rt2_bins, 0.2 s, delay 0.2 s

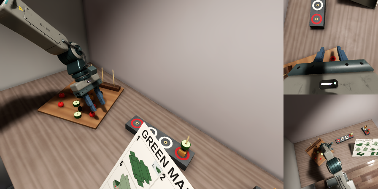R 624 -30 96, 11 -49 -87, -98 -21 -1, 43. Base. Camera 363 -480 547, 61 51 -61, 68 -72 8

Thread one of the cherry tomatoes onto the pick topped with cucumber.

0 126 133 123 128 128 128 156 128 128 128
